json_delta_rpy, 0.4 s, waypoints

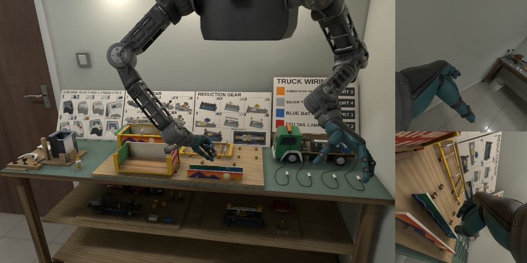R 79 -107 93, -23 67 -70, -96 -27 5, 20, tips 15 29 124, 24 64 125, 6 64 125, -10 40 66. L 323 398 281, 74 -8 -67, 0 -99 12, 96, tips 15 12 123, 21 -106 124, 4 -106 125, -13 -107 122. Base. Camera 1062 425 642, -80 -49 -36, -51 86 -3

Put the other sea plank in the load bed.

{"right": {"position": {"x": -2.4, "y": 12.9, "z": -16.6}, "rotation": {"roll": 0.0, "pitch": 0.0, "yaw": 7.5}, "thumb": {"thumb_x": 0.0, "thumb_y": -0.4, "thumb_z": 0.2}, "index": {"index_x": 0.0, "index_y": -0.7, "index_z": 0.0}, "ring": {"ring_x": 0.0, "ring_y": 0.0, "ring_z": 0.1}}, "left": {"position": {"x": -0.3, "y": 0.0, "z": -0.2}, "rotation": {"roll": -0.1, "pitch": 0.0, "yaw": 0.0}}, "base": {"forward": 0.1, "left": -0.1, "turn_left": 0.0}}
